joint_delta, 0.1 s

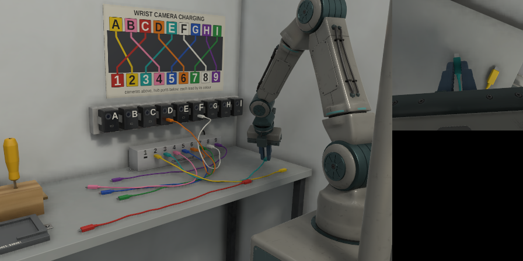R joints 15 19 1 126 -48 26 89, 486 -179 41, 20 -38 -90, -88 -48 0, 12. Torso joints 457. Camera -347 766 401, 78 -59 -21, -60 -80 2

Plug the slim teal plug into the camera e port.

R537433554499579533356488
